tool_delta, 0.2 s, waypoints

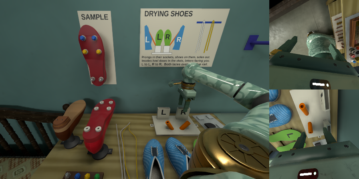R 283 345 505, 0 100 -1, 1 1 100, 59. L -253 542 -132, 0 100 0, 57 0 82, 110. Base. Head -55 25. Camera 1266, 0 42 91, 100 0 0

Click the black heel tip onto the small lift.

R434501505500499486500 L500500500 B500500500
